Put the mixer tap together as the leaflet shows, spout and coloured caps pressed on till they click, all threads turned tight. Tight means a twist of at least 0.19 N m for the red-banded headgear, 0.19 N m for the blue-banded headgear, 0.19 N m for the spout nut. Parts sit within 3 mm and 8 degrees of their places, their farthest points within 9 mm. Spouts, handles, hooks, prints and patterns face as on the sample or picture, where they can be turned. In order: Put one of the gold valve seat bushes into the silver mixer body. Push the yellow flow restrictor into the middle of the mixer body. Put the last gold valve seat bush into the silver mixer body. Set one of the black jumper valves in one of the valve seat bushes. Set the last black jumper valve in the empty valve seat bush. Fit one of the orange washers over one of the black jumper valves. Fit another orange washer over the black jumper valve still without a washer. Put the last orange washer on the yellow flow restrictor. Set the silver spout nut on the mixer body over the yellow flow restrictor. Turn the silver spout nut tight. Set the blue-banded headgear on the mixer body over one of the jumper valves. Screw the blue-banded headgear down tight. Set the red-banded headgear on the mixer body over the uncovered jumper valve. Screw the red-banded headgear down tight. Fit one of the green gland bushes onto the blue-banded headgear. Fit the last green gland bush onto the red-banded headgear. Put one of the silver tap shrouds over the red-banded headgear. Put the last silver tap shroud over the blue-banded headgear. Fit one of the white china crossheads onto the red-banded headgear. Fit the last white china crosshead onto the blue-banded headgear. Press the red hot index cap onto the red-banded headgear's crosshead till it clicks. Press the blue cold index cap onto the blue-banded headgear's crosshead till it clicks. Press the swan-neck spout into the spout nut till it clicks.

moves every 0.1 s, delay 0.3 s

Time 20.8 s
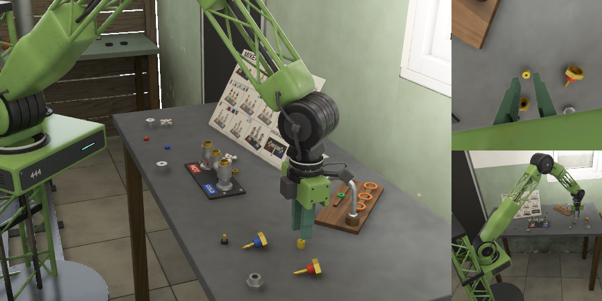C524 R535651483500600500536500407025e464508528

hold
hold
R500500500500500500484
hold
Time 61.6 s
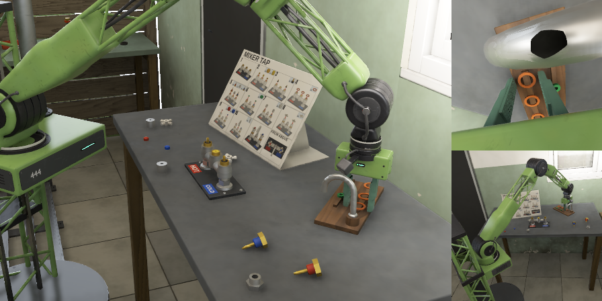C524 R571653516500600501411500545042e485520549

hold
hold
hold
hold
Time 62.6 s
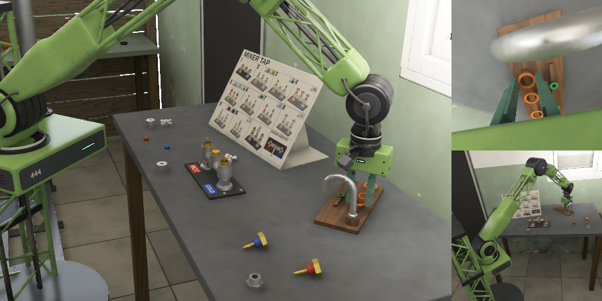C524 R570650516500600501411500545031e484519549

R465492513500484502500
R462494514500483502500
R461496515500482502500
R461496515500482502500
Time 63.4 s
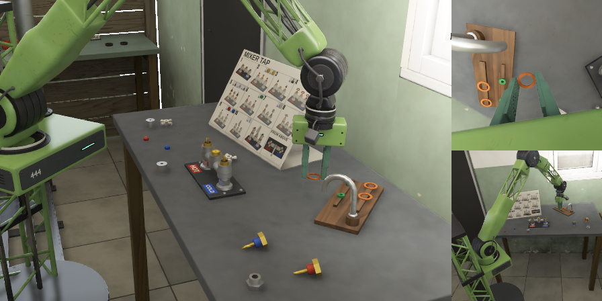C524 R544639526497600499400497505031e468499556

R461496514499482502500
R461495515499482502500
R461495515500482503500
R461496514500482503500
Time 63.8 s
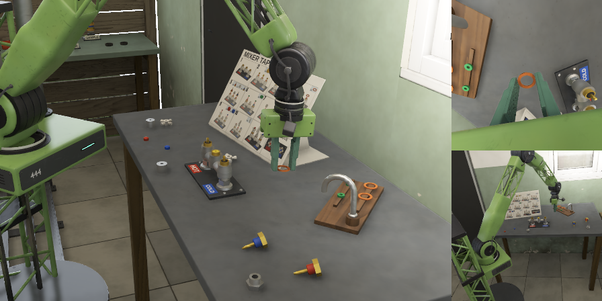C524 R527638532495600498403495478031e459489560

R463496513500483502500
R465495513500484502500
R470496511500486502500
R476498509500489501500
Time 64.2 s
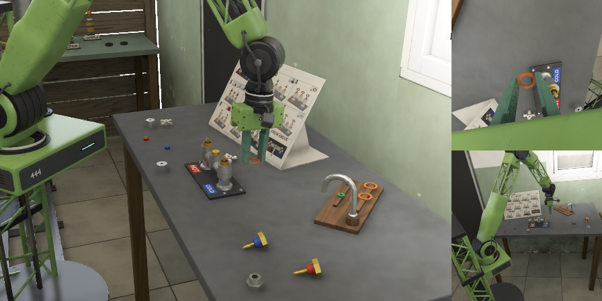C524 R511636539493600495412492453031e450482565

R483498507500492501500
R488498504500495501500
R493499502500497501500
R497500501
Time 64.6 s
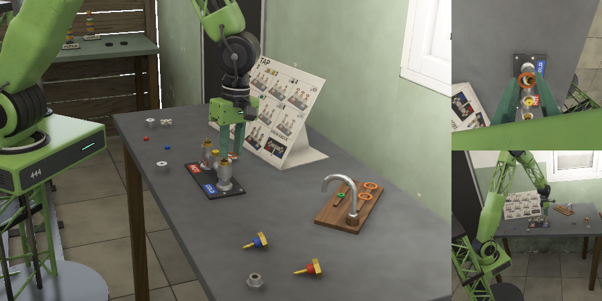C524 R499634543493600493423490437031e443476568

R499500501500499500500
hold
hold
hold
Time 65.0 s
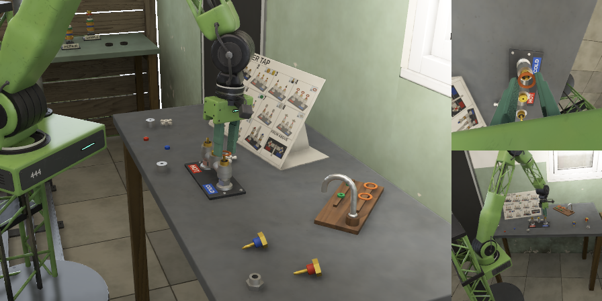C524 R496634544492599493426489434031e441475569

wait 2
R501503500
R502506501
R502509501
R500509501
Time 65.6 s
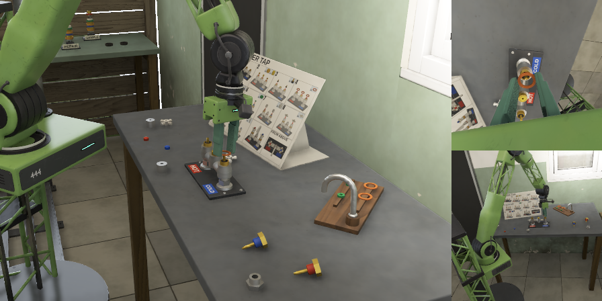C524 R496634544492599493426490433031e441474569

R500507500
R500505500
R499504500
R499503499
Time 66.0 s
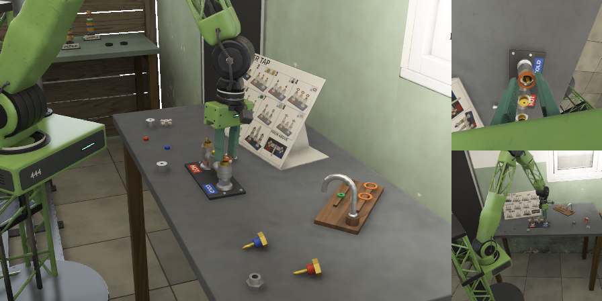C524 R496637544492599493426490433031e443476569

R499502499
hold
R500502500503500498500
R501503501505500495500
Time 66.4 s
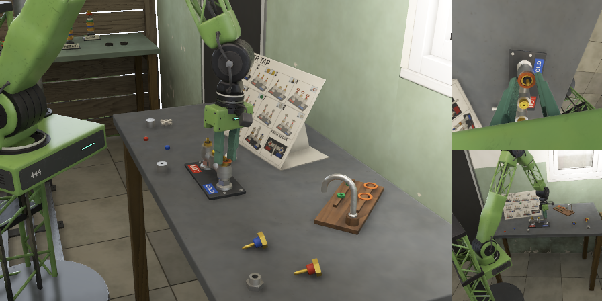C524 R496639544492599493426490433031e444477568

R501503500505500494500
R501501501503500496500
R500500500502500498500
hold
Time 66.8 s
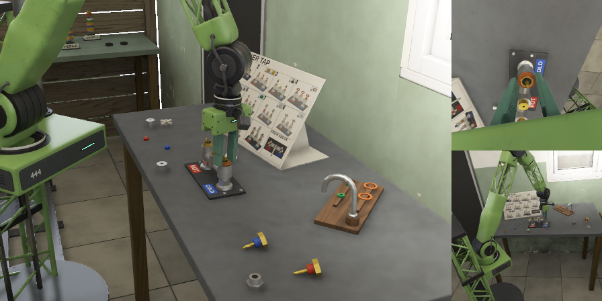C524 R496640544497600498426496433031e444477566

hold
hold
R500500500500500500510
R500500500500500500507
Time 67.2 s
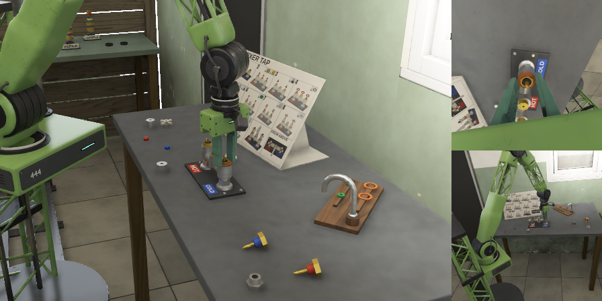C524 R496640544499600500426500433031e443477565

hold
hold
hold
hold
R500495500
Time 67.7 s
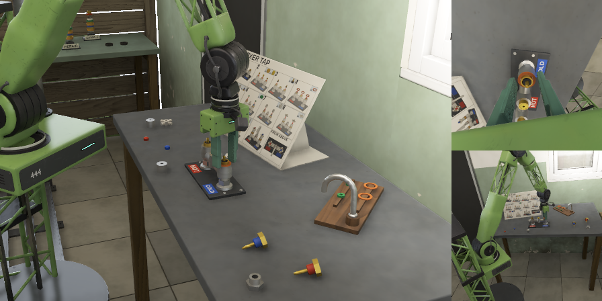C524 R496640544499600500426500433038e443477565

R500488500500500500504
R501480500
R503477499500499500500
R509483498500495500500
R516493497500492500500
R525502495500488500500
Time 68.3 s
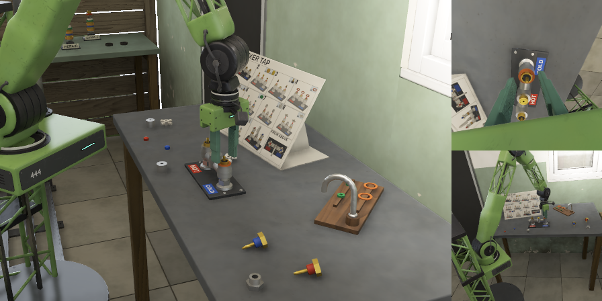C524 R496635544499600500426500433042e439474566

R531505493500484500500
R535507492500482500500
R536507493500481499500
R536507493500481499500
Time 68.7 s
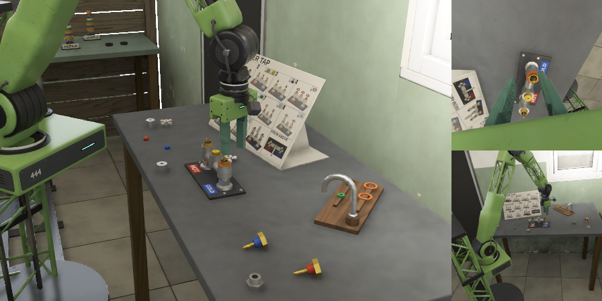C524 R503631543500600500434500425042e440474567

R537508492500482500500
R537508492500482500500
R537508492500482499500
R536507492500481499500
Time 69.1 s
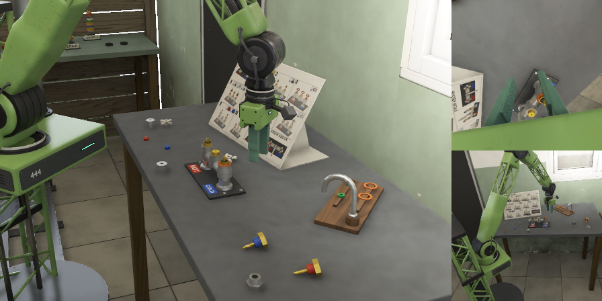C524 R516634540500600500454500411042e450481565

R536507492499481500500
R536507492499482500500
R536508492500482499500
R536508492500481499500
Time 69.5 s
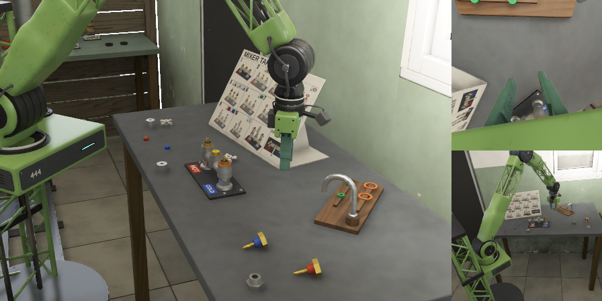C524 R534637536500600500483500401042e460489562

R537507492500481500500
R537507493500482500500
R536508492500482499500
R535507493500482499500
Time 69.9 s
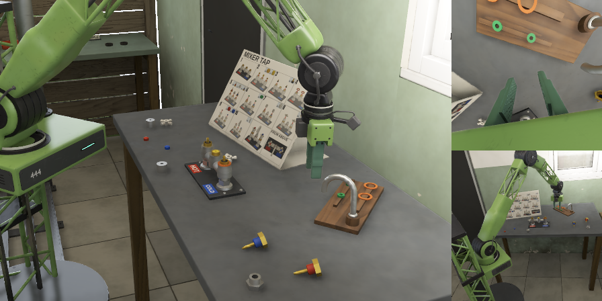C524 R549640533500600500511500401042e469498560

R533507493500483500500
R529506494500486500500
R523505495500488499500
R516503496500492499500
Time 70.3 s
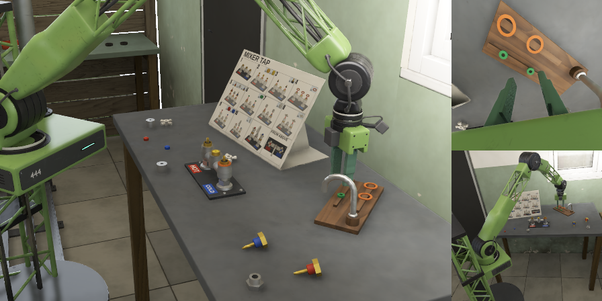C524 R565643530500600500537500407042e479509558

R511502497499495499500
R506501499499497500500
R503501500500498500500
R502501499
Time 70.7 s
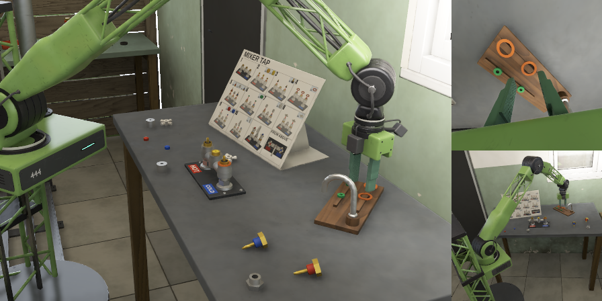C524 R574646528500600500553500415042e485516557

hold
R500500500
hold
hold
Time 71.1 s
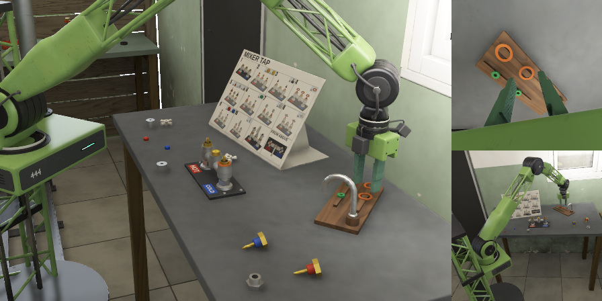C524 R577646527500600500556500417042e486518557

hold
R500506500
R500512501
R501516501
R501514501
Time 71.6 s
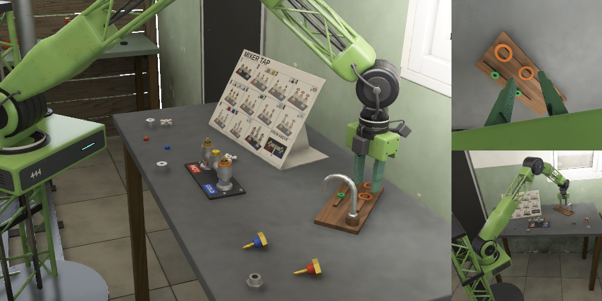C524 R577646527500600500556500417042e486518557

R500510500
R500506500
hold
R500501500
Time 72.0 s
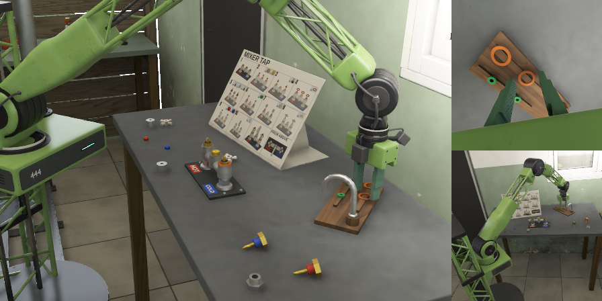C524 R577652528500600500556500417042e488521556

R499500500500500500485
hold
hold
hold
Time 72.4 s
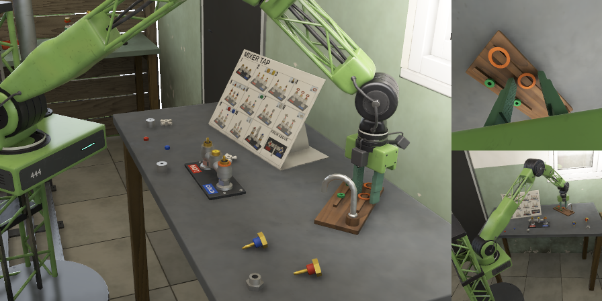C524 R577653528500600500556500417042e488521556

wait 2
R500494500
R499488501
R492484504
R483484508499501500500
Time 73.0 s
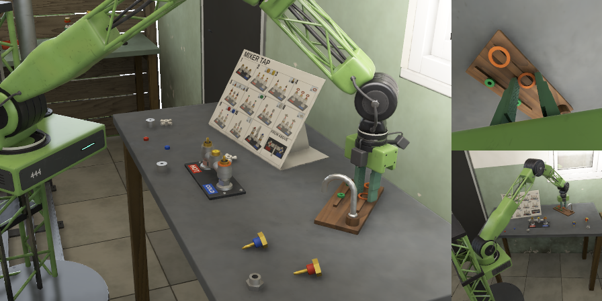C524 R577653528500600500556500417031e488521556

R471485514499502500500
R461488520499503499500
R454490522499503499500
R452490523499503500500
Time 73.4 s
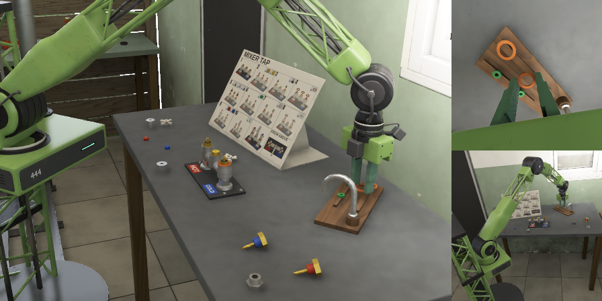C524 R573647529500600499555499417031e484516558

R452491524499504500500
R452490524499504500500
R452489524499503500500
R453490523499503500500
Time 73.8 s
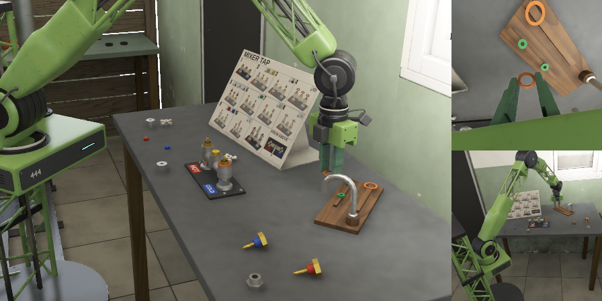C524 R555643538502600497552497414031e473501564

R453490523499504500500
R452490523499504500500
R452491524499503500500
R452491524499503500500
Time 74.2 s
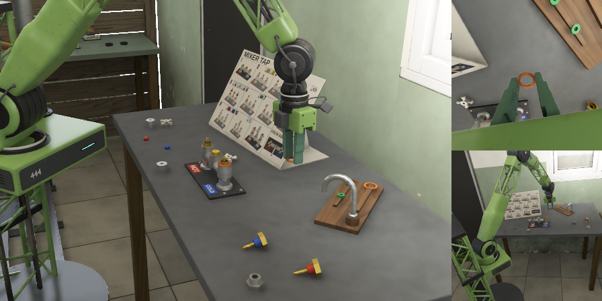C524 R535639548503600495547494412031e460488571

R452490523499503500500
R453490523499503500500
R454490523499503500500
R457492521499504500500
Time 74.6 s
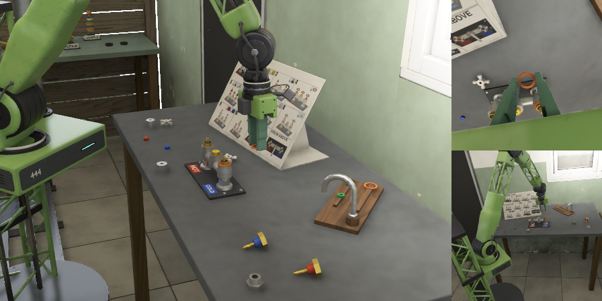C524 R514635558504600493542492410031e447477577

R463495518
R472500514499502501500
R483506508
R491510505500501500500
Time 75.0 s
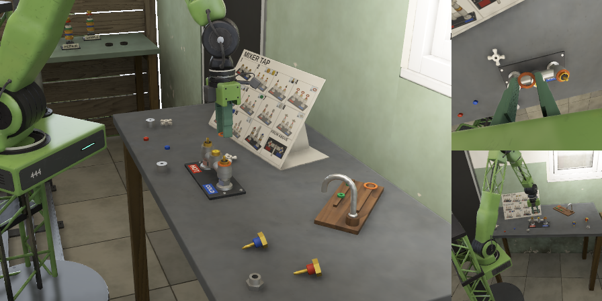C524 R494631568504600491538490408031e434468584

R498509502
R499505500
hold
R500501500
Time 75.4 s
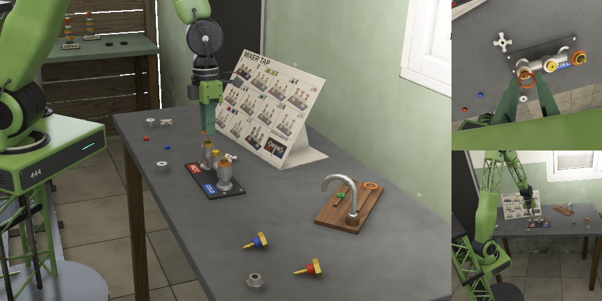C524 R486633572504599490536489407031e431467587

hold
hold
hold
R500503501
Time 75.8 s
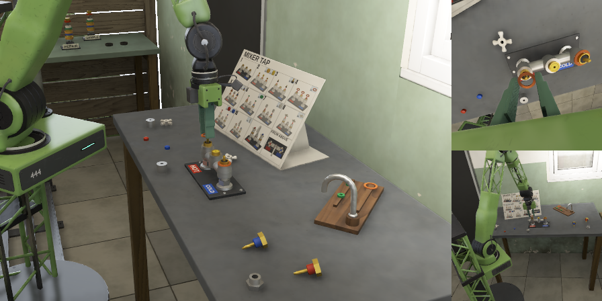C524 R486634572504599490536490407031e432467586

R500506501
R500508501
R500508500
R500507500
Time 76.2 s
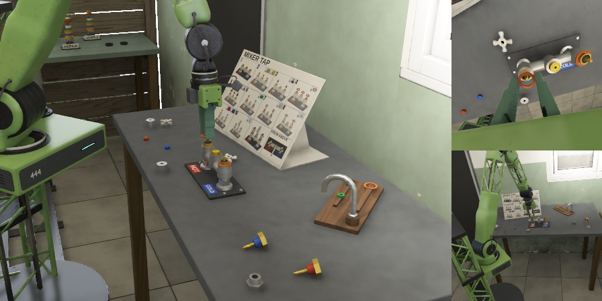C524 R486635572504599490536490407031e433468586

R500506500
R500503500
R501502499
hold
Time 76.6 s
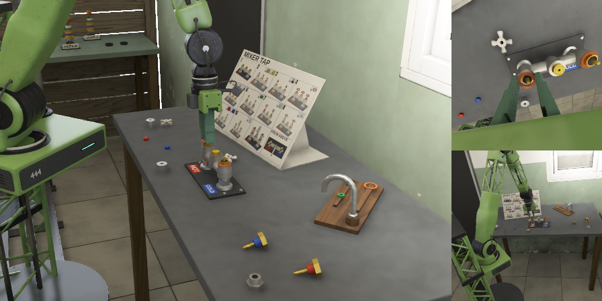C524 R486638572504599490536490407031e436469586

R500502499
R499502499503500502500
R500503500506500503500
R500503501507500502500
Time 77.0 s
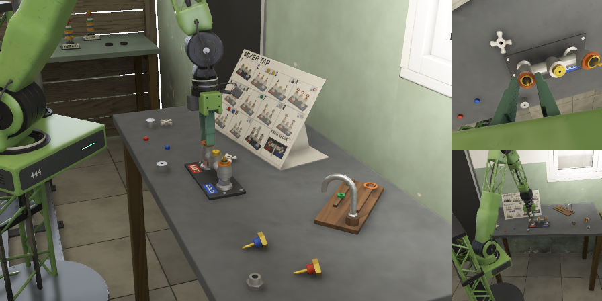C524 R486639572504599490536490407031e437470586

R500502501505500502500
R499501500503500501500
hold
R500500500
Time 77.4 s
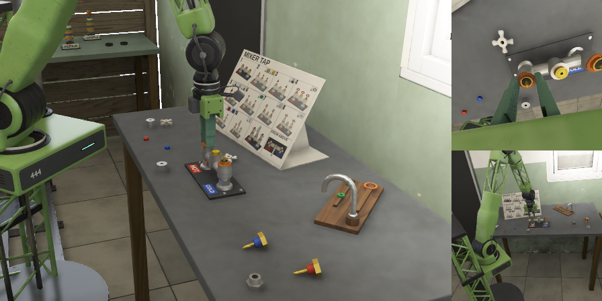C524 R486640572501600498536498407031e438471583

hold
R500500500500500500510
R500500500500500500508
hold
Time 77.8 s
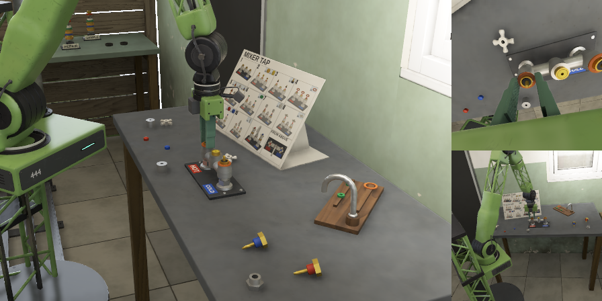C524 R486640572500600500536500407031e439471582

hold
hold
hold
R500494500
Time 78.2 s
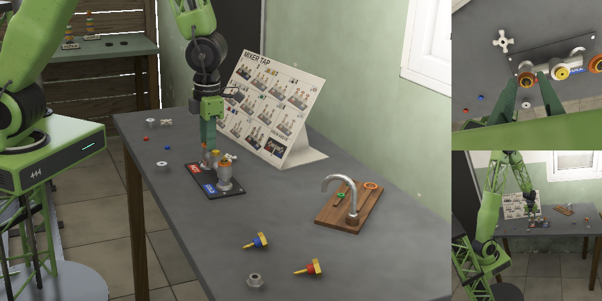C524 R486640572500600500536500407039e439471582

R500487500500500500504
R501479500
R505477499
R516484495500499500500
R527496491500498500500
R540505486500497500500
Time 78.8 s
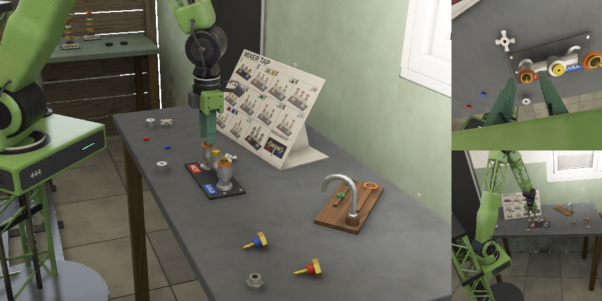C524 R486635572500600500536500407043e434469583

R548507484500497500500
R553509483500497500500
R553509483500496500500
R553509482500496499500
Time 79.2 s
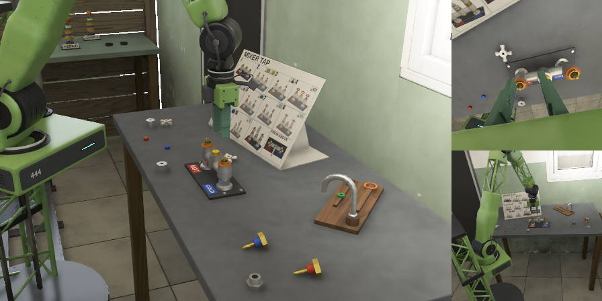C524 R496632569500600500538500408043e437470582

R553509482500497499500
R553509482500497499500
R554509483499496500500
R554510483499496500500
